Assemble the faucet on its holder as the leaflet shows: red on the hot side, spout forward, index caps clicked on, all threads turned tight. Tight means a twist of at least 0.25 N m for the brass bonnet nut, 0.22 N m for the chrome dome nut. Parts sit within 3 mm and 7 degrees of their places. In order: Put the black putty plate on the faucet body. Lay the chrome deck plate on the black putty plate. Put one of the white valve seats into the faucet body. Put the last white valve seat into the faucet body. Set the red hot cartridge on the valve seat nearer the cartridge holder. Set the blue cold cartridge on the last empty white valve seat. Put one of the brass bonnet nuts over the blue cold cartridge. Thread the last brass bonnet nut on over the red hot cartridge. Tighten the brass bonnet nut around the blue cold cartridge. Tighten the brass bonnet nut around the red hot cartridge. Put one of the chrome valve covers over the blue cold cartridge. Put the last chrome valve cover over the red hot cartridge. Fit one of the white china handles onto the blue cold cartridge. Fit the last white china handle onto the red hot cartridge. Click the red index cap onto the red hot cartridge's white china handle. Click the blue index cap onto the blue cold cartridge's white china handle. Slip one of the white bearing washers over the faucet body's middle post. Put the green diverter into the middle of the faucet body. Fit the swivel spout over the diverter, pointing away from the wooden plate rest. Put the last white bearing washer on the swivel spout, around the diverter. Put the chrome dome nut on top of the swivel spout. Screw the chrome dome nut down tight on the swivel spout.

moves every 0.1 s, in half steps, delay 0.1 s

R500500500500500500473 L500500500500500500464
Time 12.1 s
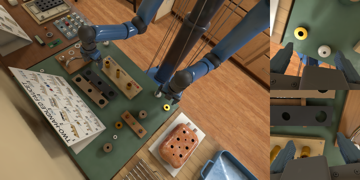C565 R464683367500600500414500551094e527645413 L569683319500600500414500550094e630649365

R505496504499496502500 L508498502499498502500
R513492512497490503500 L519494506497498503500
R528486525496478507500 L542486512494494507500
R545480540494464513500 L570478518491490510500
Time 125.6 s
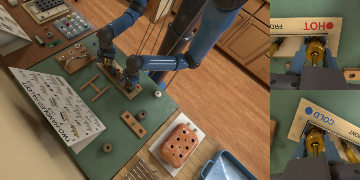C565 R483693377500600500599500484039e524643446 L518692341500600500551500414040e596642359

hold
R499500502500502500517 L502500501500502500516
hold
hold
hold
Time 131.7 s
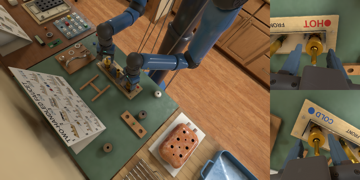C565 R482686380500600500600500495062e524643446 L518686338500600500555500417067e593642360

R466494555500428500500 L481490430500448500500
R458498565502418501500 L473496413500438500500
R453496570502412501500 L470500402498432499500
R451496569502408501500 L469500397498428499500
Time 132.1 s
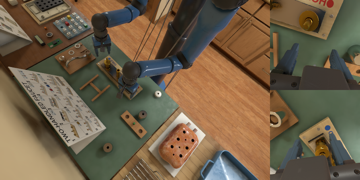C565 R473684393500600500586500552062e527643450 L513685320500600500586500449070e581643357

R453496570500408500500 L471500398500428500500
R453496570500408500500 L471498398500428500500
R453498570502410501500 L471498398498428499500
R454498566501414502500 L471500398498428499500
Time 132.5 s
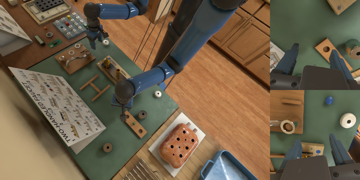C565 R463684409501600499533500595062e528643451 L506685298500600501600500502070e567642347

R458498559501422502500 L470502400498428499500
R468498545502442501500 L469500399498428499500
R482500528502466501500 L471500398500428500500
R490500512502484501500 L471498398500428500500
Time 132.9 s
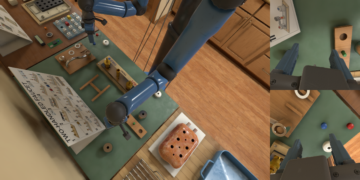C565 R456684418500600499489501599062e527643450 L500685276500600501584500554070e555637332

L470498400498430499500
L475502414498440499500
L480510432498450499500
L487516459498466501500
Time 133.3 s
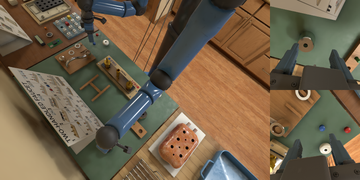C565 R455684419500600500487500599062e527643450 L494686256501600501551499586070e546628317

L493518481498482501500
L498512493
hold
hold
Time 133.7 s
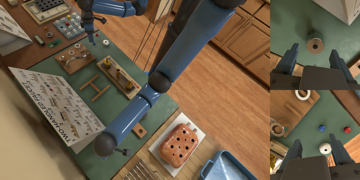C565 R455684419500600500487500599062e527643450 L493689254500600500544500590070e545627315

hold
L499504502500492500500
L499510502500482500500
L502522501500478500500
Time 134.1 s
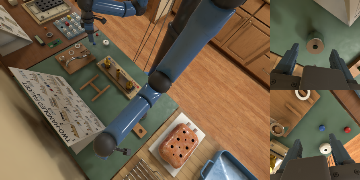C565 R455684419500600500487500599062e527643450 L493690254500600500538500593070e545627315

L502536501500478500500
L500548500500486500500
L500552500
L500540500
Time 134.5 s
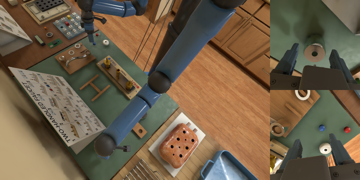C565 R455684419500600500487500599062e527643450 L494700254500600500528500596070e544626314

L500526500
L500512500
hold
hold
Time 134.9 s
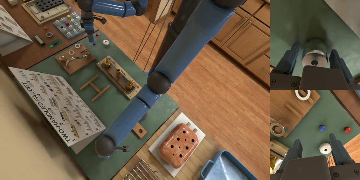C565 R455684419500600500487500599062e527643450 L493703254500600500528500596070e543625313

L502500501500500500470
L500500500
hold
hold
hold
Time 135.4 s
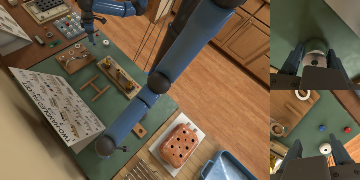C565 R455684419500600500487500599062e527643450 L493703254500600500528500596050e543625313

hold
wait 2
L501486502
L504474509
L507464533502498501500
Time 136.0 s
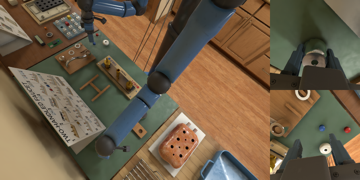C565 R455684419500600500487500599062e527643450 L494701254500600500528500596050e544627315

L512458560
L514458587
L515462608502500501500
L510466617501500502500
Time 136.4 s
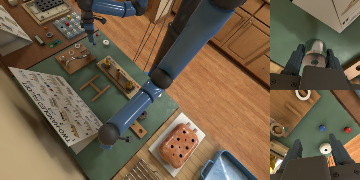C565 R455684419500600500487500599062e527643450 L496693269500600500527500596050e553636329

L504468618
L495472619503500503500
L489474619
L483474618503500503500
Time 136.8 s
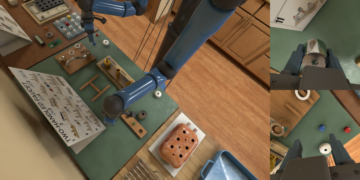C565 R455684419500600500487500599062e527643450 L496686295497600500527500596050e561641343

L478474619503500505500
L476474620505500506500
L478474619504500507500
L480474619504500507500
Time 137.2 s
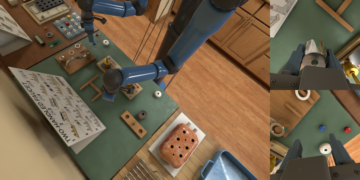C565 R455684419500600500487500599062e527643450 L492680320494600502527500596050e567643351

L482474620505500506500
L482474620503500505500
L482476620
L482480622502502501500
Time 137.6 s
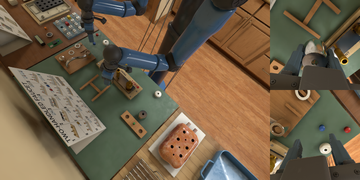C565 R455684419500600500487500599062e527643450 L488675346490599503527500596050e568643354

L482482620501502498500
L486488608499502496500
L488494594500500494500
L491504566500500494500
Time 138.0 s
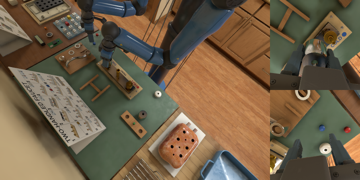C565 R455684419500600500487500599062e527643450 L484672370492600502528501596050e562642358

L496510536499500496500
L498508514
L499502504501500498500
hold
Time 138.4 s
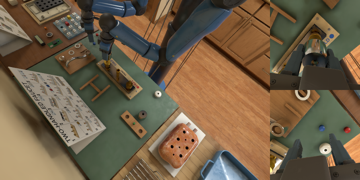C565 R455684419500600500487500599062e527643450 L484673377495600501528501596050e560641360

hold
L498508499499500498500
L498518499498500493500
L500530500
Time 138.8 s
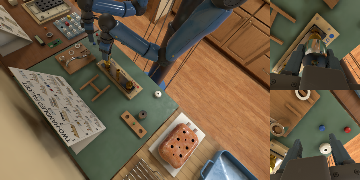C565 R455684419500600500487500599062e527643450 L483675377497600500528500596050e559641360

L500540500499502496500
L500550500
L500554500500500500500
L502556501
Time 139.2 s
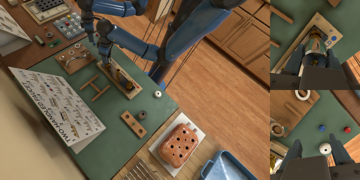C565 R455684419500600500487500599062e527643450 L483684377500600500529500596050e560641360

L502552501
L500536500
L500520500
L500510500
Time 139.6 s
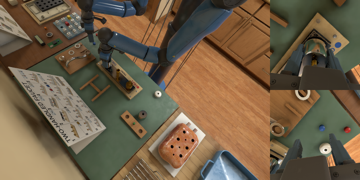C565 R455684419500600500487500599062e527643450 L483694377500600500528500596050e561642359

hold
hold
L500500500500500500516
hold
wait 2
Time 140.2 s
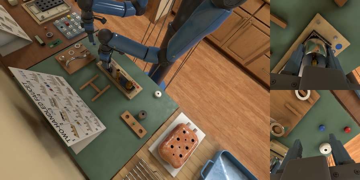C565 R455684419500600500487500599062e527643450 L483695377500600500528500596050e561642359

hold
hold
hold
hold
L500486500
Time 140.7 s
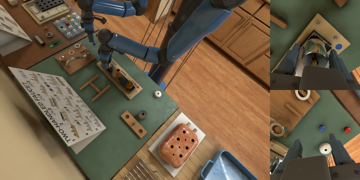C565 R455684419500600500487500599062e527643450 L483695377500600500528500596066e561642359

L500470500
L500450500
L501436496499498502504
L504436487502492507500
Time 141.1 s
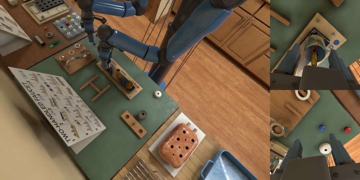C565 R455684419500600500487500599062e527643450 L483685377499600500528500596066e560642359

L508444473504486509500
L510448459503482511500
L507448454502482513500
L507460462501486511500
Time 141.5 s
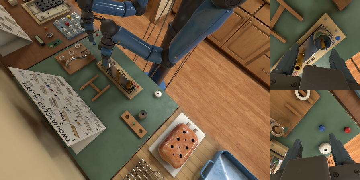C565 R455684419500600500487500599062e527643450 L485673369490599502516500599070e565642357

L503476474500490508500
L501490488501494504500
L499496498
hold
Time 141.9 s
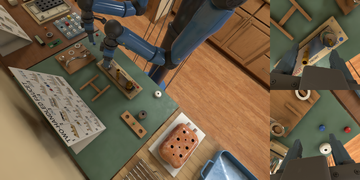C565 R455684419500600500487500599062e527643450 L485669366486599502511500599070e567643357

L500500500
B499500501
B492501508
B478503521
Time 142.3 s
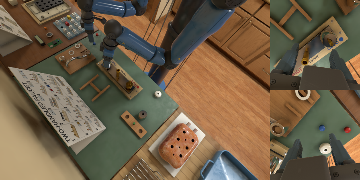C565 R456684418500600500486500599062e527643450 L486670365486599502510500599070e568643357

B463504535
B452504546
B446504552
B444505553
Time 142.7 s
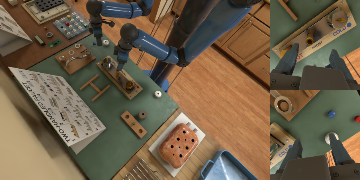C565 R474684411500600500473500596062e540643452 L511669363486599500497500600070e593643366

B449504549
B460503540
B474502527
R488506497 B488501512
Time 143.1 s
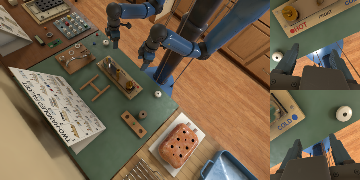C565 R493683408499600500462500592062e553643456 L536669365485599498485500599070e615643376

hold
hold
hold
hold
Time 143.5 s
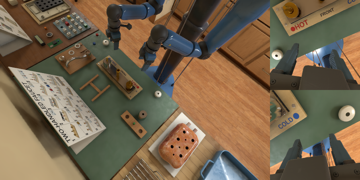C565 R492684407500600500461500592062e553643456 L534670364486599498484500599070e616643377

hold
hold
hold
hold
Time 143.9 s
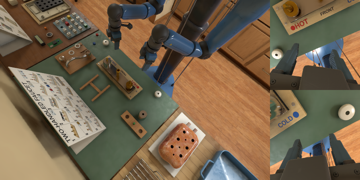C565 R493683408500600500461500592062e553643457 L536669365486599498485500599070e616643377

hold
L501504484
L504508466501498498500
L506514435501496496500
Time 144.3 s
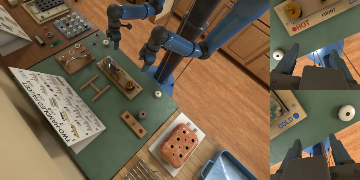C565 R492684408500600500461500592062e553643456 L535670361487599498484500599070e616643376

L506520406502496494500
L506526385500496492500
L504528376500496492500
L506528377500496494500
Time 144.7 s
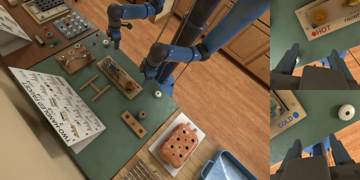C565 R493683408500600500461500592062e553643457 L537676337492600500481499598070e610641370

L508528377500496494500
L508528377500494492500
L508526379500494492500
L506526393500496494500
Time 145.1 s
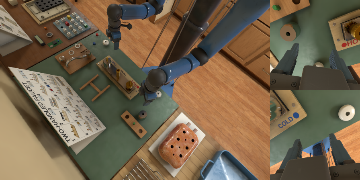C565 R493683408500600500461500592062e553643457 L538682311498600501477499597070e602637359

L504526414497498495500
L503526447497498497500
L501526475
L500516494
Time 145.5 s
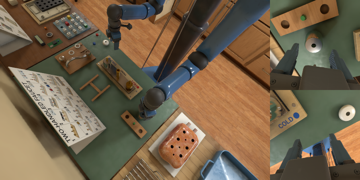C565 R492684408500600500461500592062e553643456 L539689298500600500476500597070e598634352

hold
L499498502500500500500
hold
L500502500
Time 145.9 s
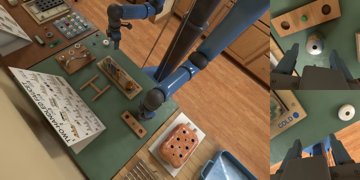C565 R493684408500600500461500592062e553643457 L539689298500600500476500597070e598634351

L502514501
L504530501
L502548501
L501558502
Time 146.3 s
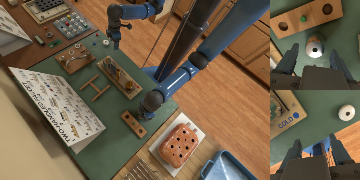C565 R493684408500600500461500592062e553643456 L539695298500600500476500597070e598634352

L499548502
L500532500
L500514500
L500504500
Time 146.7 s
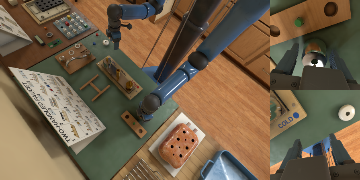C565 R492684408500600500461500592062e553643456 L539703298500600500476500597070e598634351

hold
L500498500500500500470
hold
hold
hold
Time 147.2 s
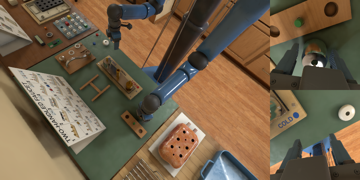C565 R493684408500600500461500592062e553643457 L539703298500600500476500597065e598634351

hold
hold
hold
hold
L499486502
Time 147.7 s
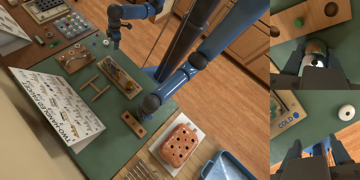C565 R493684408500600500461500592062e553643456 L539703298500600500476500597051e598634351

L498472506
L490458522
L480448542
L469440564
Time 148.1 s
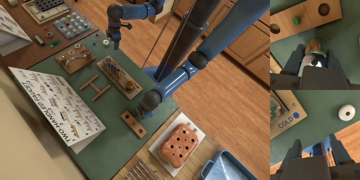C565 R493684408500600500461500592062e553643456 L537695303500600500476500597051e598635354

L460436580
L458432588
L459432586502500501500
L458436588
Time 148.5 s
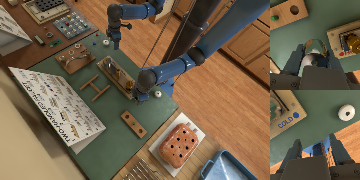C565 R492684408500600500461500592062e553643456 L528680321500600500476500597051e596636360

L456442587
L461460578
L469482566
L479500544
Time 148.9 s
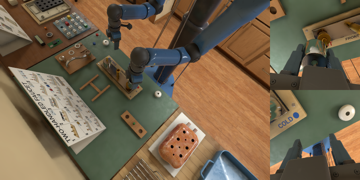C565 R492684408500600500461500592062e553643456 L520672338500600500476500597051e592635365

L490510522
L496508507
hold
L500500500
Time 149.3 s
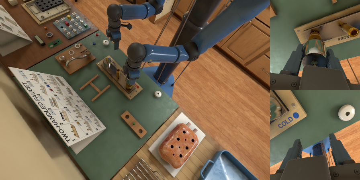C565 R492684408500600500461500592062e553643456 L518673341500600501476499597051e591635366

hold
L499502502
L500512500
L501528498
